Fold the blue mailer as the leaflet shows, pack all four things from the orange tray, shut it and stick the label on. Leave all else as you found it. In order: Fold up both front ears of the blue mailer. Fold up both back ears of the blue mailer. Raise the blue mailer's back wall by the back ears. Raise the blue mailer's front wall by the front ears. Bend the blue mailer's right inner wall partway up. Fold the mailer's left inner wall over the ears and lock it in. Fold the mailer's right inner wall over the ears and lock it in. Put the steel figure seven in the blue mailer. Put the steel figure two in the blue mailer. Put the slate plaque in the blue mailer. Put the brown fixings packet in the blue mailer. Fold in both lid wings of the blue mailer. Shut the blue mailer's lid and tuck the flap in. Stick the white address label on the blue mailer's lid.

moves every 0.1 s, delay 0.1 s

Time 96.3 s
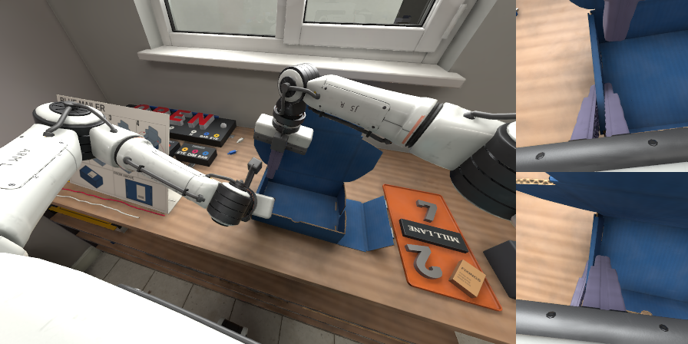C546 R514597341484599506593517468000e578533280 L501618336520578559595500468008e419544320

R546502480501499504500
R546502481501499504500
R547502481500500504500
R547501481500500504500
R546501481500500504500
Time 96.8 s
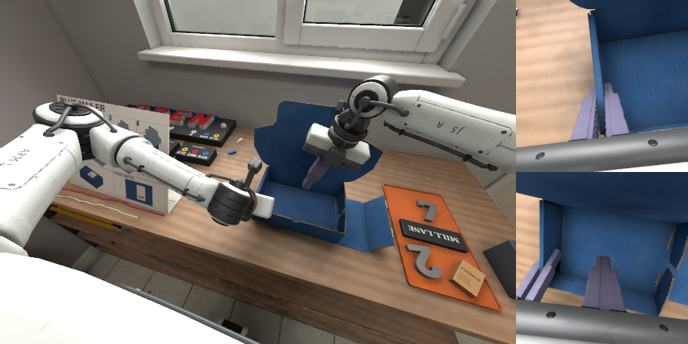C546 R539598330476597509592525469000e605536264 L500618336520578559595500468008e419544320

R546502481500500504500
R546503482501500504500
R546503483501500505500e529504461
R546504483501500506500e525504461
R547505484501500506500e521505462
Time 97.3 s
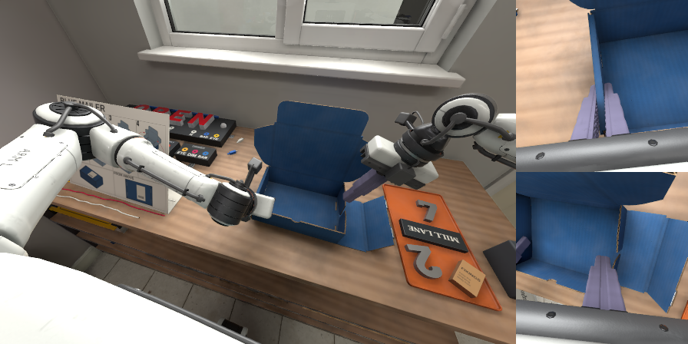C546 R564598320468594512589534469000e622539243 L501618336520578559595500468008e419544320

R547506485502500506500
R547506485502500506500
R545506486502500506500
R535508489501500505500
R524511492501500504500
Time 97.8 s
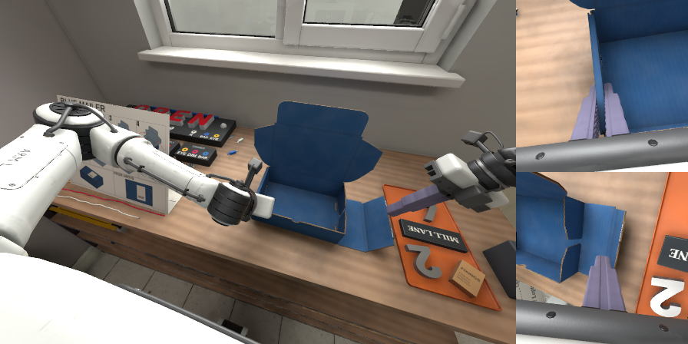C546 R589601311457589516584546471000e628543225 L501618336520578559595500468008e419544321

R513519496501499503500
R506525499500500502500
R501519501500500501500
hold
hold
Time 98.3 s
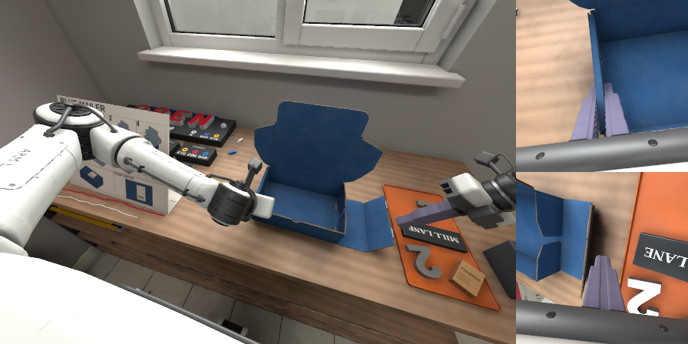C546 R594610309453586516582550472000e629546223 L501618336520578559595500468008e419544320

R500500500
R499502501
R491512504
R482523507
R479527507
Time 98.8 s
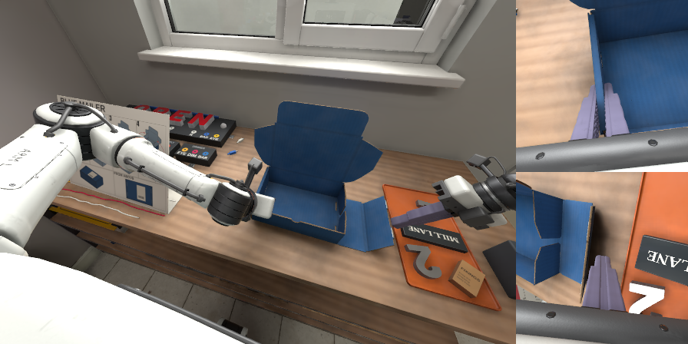C546 R590615311453587516582550472000e628548225 L501618336520578559595500468008e419544320

R480524507
R483515506e497502508
R486505504e498500506
R489492503504502499500e502496496
R489483501507504498500
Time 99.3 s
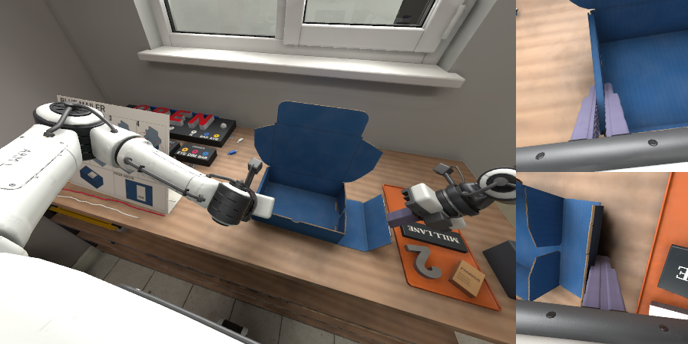C546 R582621313454587519582550472000e627550228 L500618336520578559595500467008e419544320

R485478501510506497500
R483478501512507497500
R481481501512507497500
R481485501510506498500
R486492501506503500500
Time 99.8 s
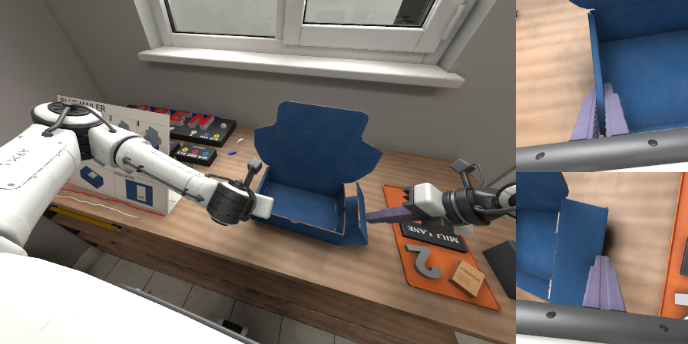C546 R575610314464584542582549472000e630546218 L500618336521578559594501466008e418544320

hold
hold
hold
R497504497502499508513
R498506496504499515523
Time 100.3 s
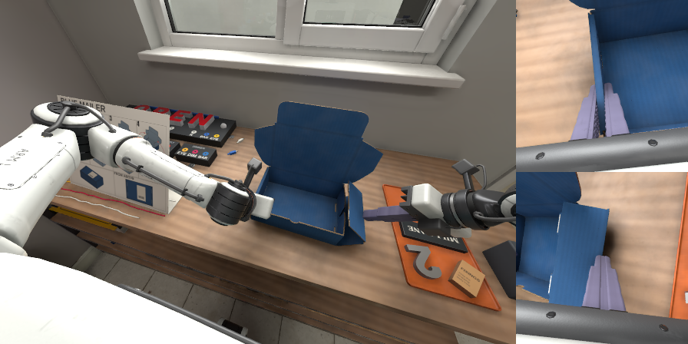C546 R574609314461580545580554473000e630546216 L500618336521578559594501466008e419544320

R498508496504500518500
R495506499504500517527
R490502501503499512500
R486497502502499506503
R482493503501502497500
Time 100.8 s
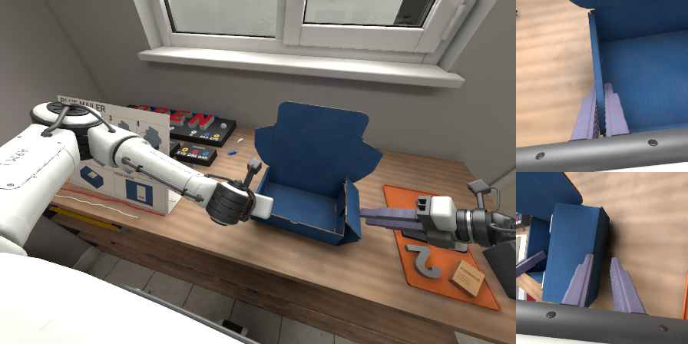C546 R571609315443565551564573478030e630550210 L500618336521578559594501466008e418544320

R479490503500504489503
R477490504501505485500
R477493505502505484505
R479499504502505485500
R483504504502505486500e494503529
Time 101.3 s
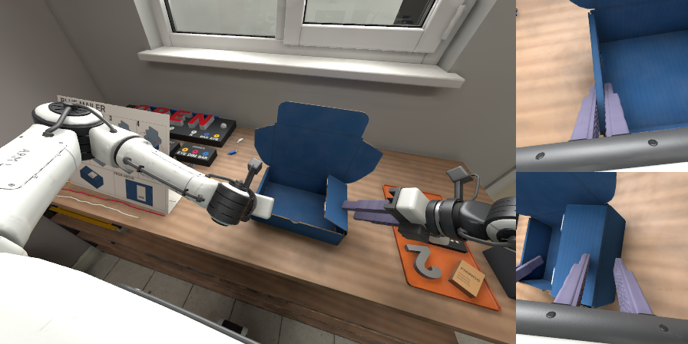C546 R560605317466575557579556474038e629547220 L500618336520578559594500467008e419544320

R490504503502503491500e495502520
Re498501507
hold
hold
hold
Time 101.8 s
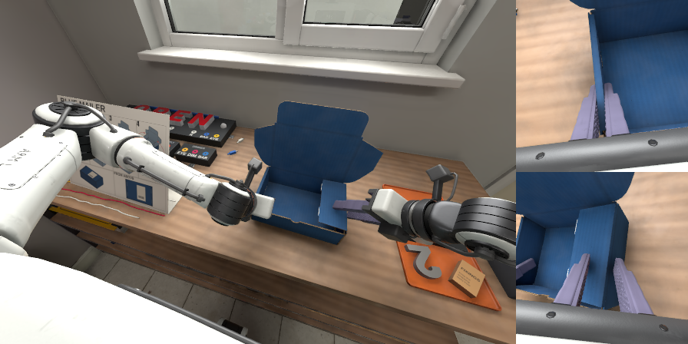C546 R557605318474576559582550472038e628548225 L500618336520578559594500467008e419544320

hold
R500501501
hold
R500501501500500500512 L499505499
R498504501500501498500
R494507501500501495517
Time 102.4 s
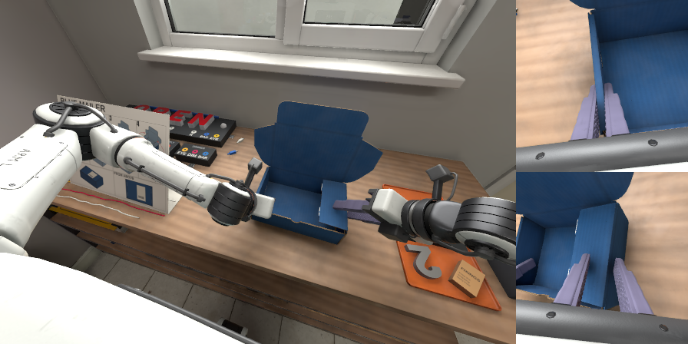C546 R557605318474576559582550472038e628548226 L500618336520578559595500468008e419544321

R493511501500502491500
R493514501500502488505
R496514500501502485500
R500514499501502483482
R503514498500502482500
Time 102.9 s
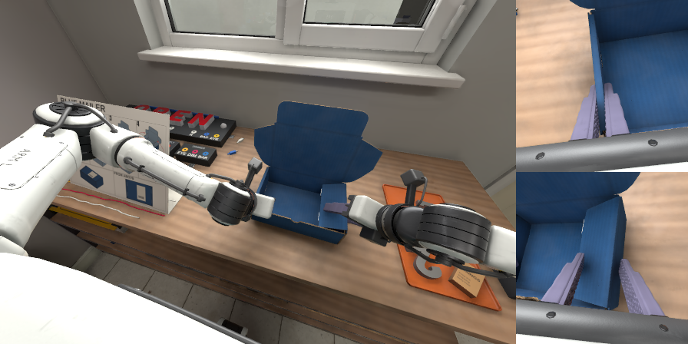C546 R554611318490579561589535470055e624551236 L500618336520578559595500468008e419544320

R504511497500502482470
R503508497499500485500
R502508498498499487490
R505508497496500489490e489497517
R505508497496500493490
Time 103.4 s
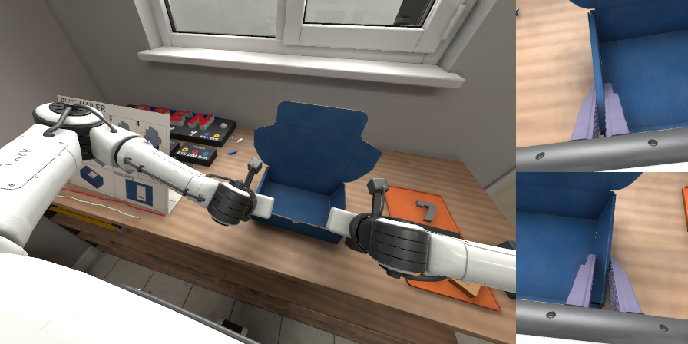C546 R557614317517578561594505467019e616554249 L500618336520578559595500468008e419544321

R505508497497500497491
R505507498498500500493
R504507498498500501493
R504506498498501500494
R503506498498501500494
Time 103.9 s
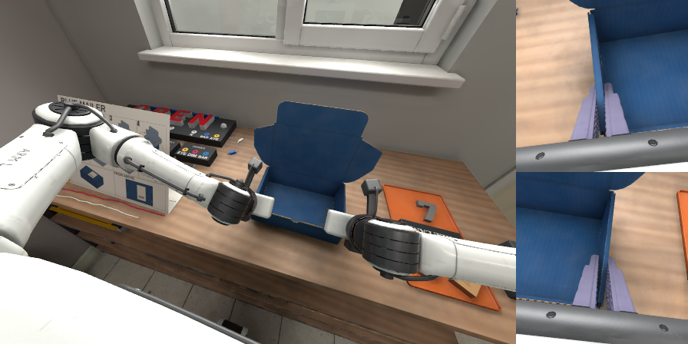C546 R558615316519577560595501468011e615553251 L500618336520578559595500467008e419544321

R502506499498500500495
R502506499498500500495
hold
hold
hold
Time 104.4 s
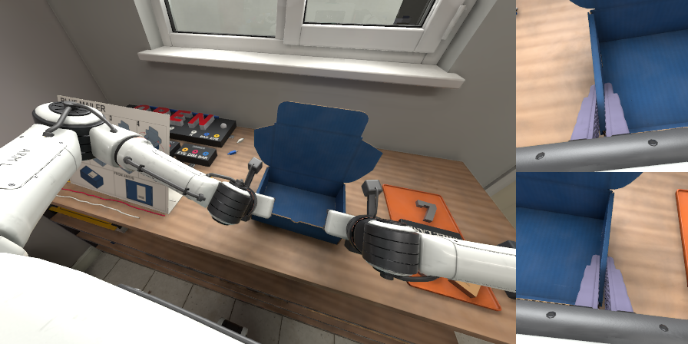C546 R559615316520577560595500468008e615553251 L500618336520578559595500467008e419544321

hold
R501505499498500501500
hold
L500505499499500501520
hold
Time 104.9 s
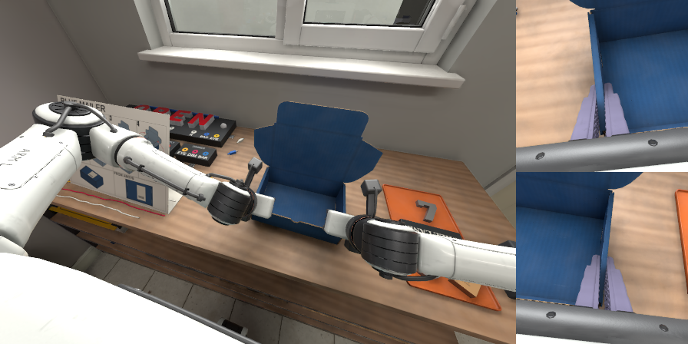C546 R559615316521578560595500468008e615553251 L500618336520578559595500467008e419544321

hold
L500505499499500500500
L500502501
hold
hold
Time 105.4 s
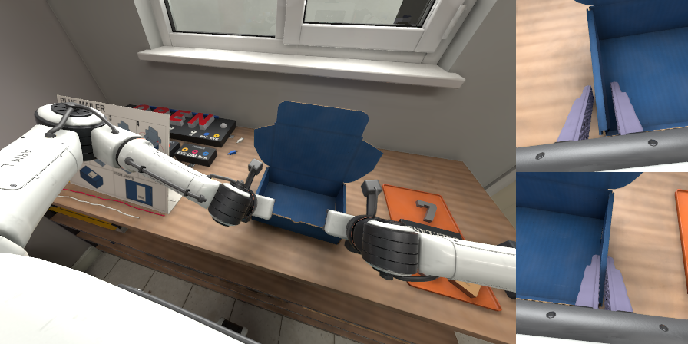C546 R559615316521578560595500468008e615553251 L500620336520579558595500468028e419544320

L500499500
L500497500
L498485492
L494470479
L491463473e498482500
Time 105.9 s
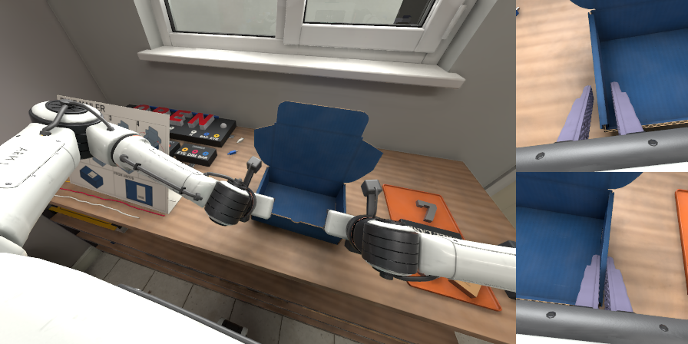C546 R559615316521578560595500468008e615553251 L499613331520579558594500467028e418542320

L491465474500500500471e500481501
L498473481499500501500
L506483489497500501500
L519492496493500501500
L534498500490500501500
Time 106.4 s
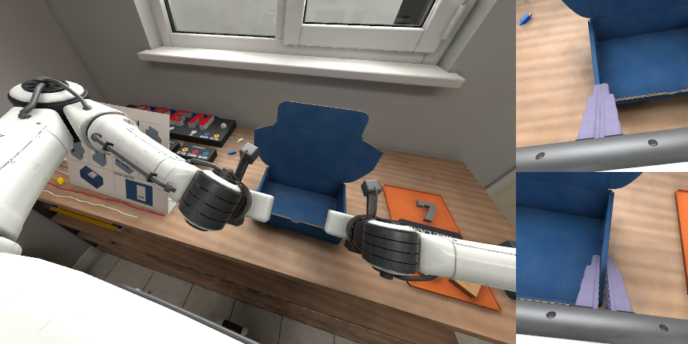C546 R559615316521578560595500467008e615553251 L500600323520582554594499467000e422534321

L546500503487501502500
L552500503485502502500e540495505
L553499504484501501500
L553499504484501501500
L553500504484502501500
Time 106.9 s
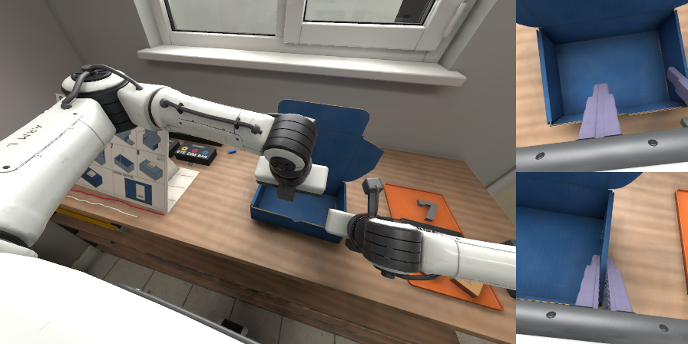C546 R559614316521578560595500467008e615552251 L527598324516594529594494467000e444532323

L554500504485502501500
L552500504486501501500
L550501505486501501500
L544501505488501501500e548503484
L534502504491500501500e540500484
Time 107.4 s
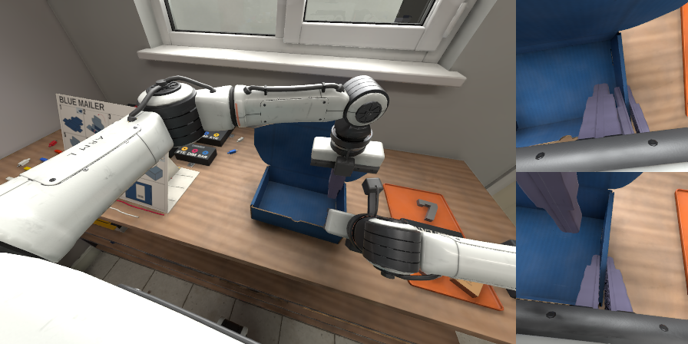C546 R559615316521578560595500467008e615553251 L555599325513599501594488467000e471536317

L522505503494500500500
L512510503
L505510502500500500500
L501506501
hold
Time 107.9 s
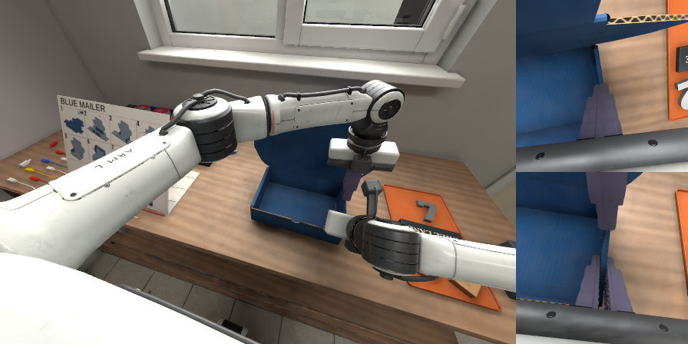C546 R559615316521578560595500467008e615553251 L561602325512599495594487467000e480538313

hold
L500501501
R500505500498500501508
R500504500 L499504500
L499508500
R501503499498500501508 L499510501
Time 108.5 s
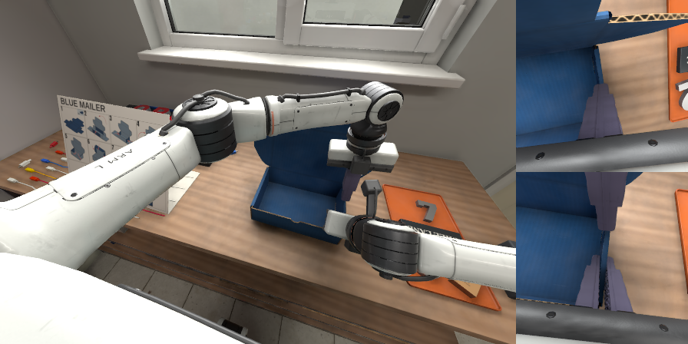C546 R559615316521578560595500467009e615553251 L561603325513599496594487467000e479539313

L499510501
L499511501
L498516501
R500504500 L498520502
R500505500 L498523502
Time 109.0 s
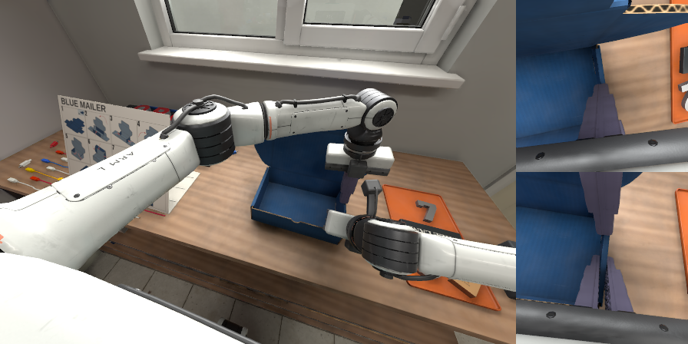C545 R559615316521578559595500467009e615553251 L561605326514599496593485468000e479541313

R500506500499500501508 L498525502
R500508500499500501508 L498526502
R500509500
R500510500499500501508
R500512500
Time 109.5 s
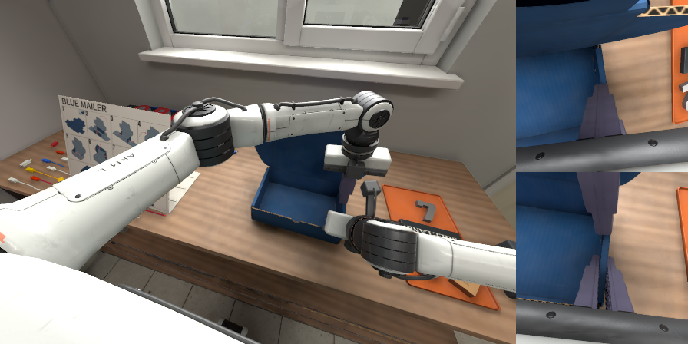C545 R559616317520578559595500467009e616554251 L561606326514599495593485468000e479542314

R500513500 L498524501500500502500
R500514499
hold
hold
R500512500
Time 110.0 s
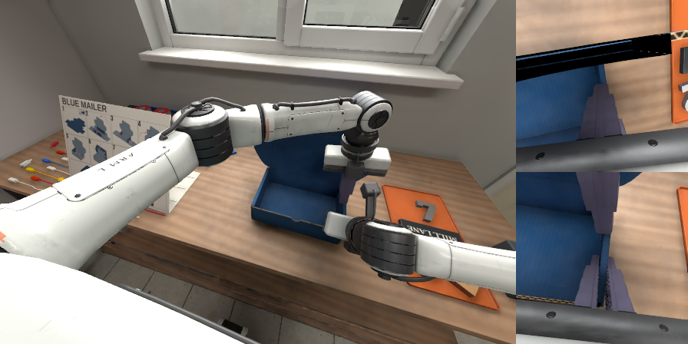C545 R559617317520577560595500467010e616554251 L561606326515599496593484468000e478542315

hold
hold
R500508500498500500490 L499514501
R500504500 L500504501
R500502500 L499487501
R500500500e500499500 L497471501e500481501
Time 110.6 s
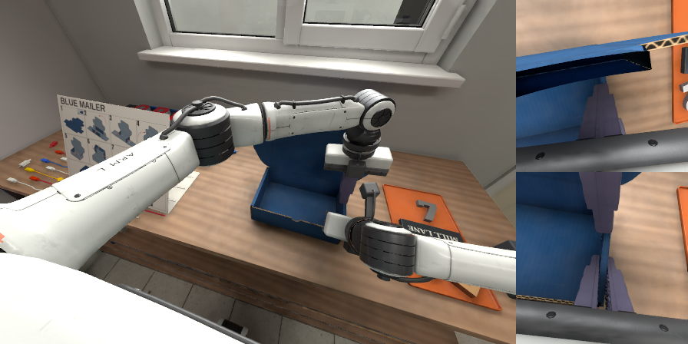C546 R559617316521578560595500467009e615554251 L560604326513599495594486468000e478540313

Re501497500 L490470502501500501500
R500501501 L479481504501500502510
R498501507 L463488507500500503508
R495501513 L451491510501500504512
R494501517 L446492511501500504500e455493514
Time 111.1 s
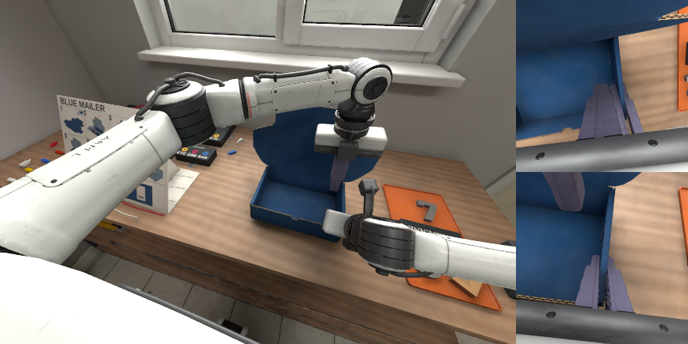C546 R558617318520578559595500467009e614553251 L548593328510599497594490468000e470534317

R494501517 L445492511501500504508
R495501516 L445492510501500505500
R495501516 L445492510500501505504
R497501510 L445494512500501504500
R499501503500500501516 L445495513500500504503e457496500
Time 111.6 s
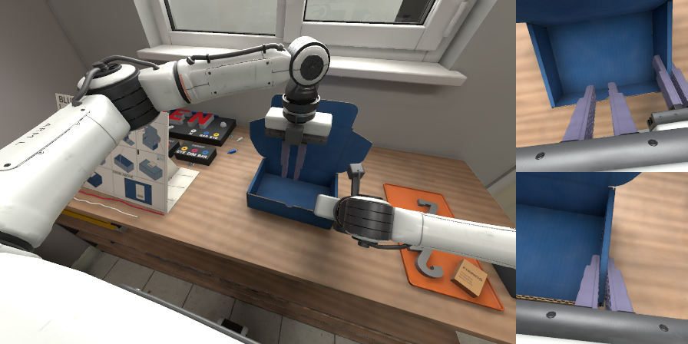C546 R555615327520578559594500467009e610553257 L516587335502600500594498467020e441531323

R500501500 L446495515e457496497
L448497517500500502503e457498494
R499501500499500500500 L448499519500500501500
L448498519500500501504
L448498519
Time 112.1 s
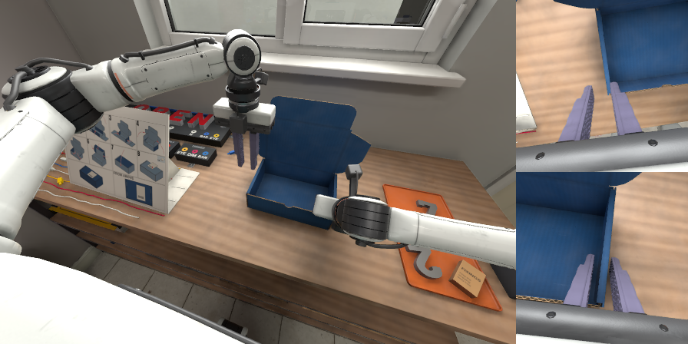C546 R555617327520579558594500467025e610553257 L487587345500600500594500467030e417531320

R501500500 L453499518
L471500511
L490500503
hold
hold
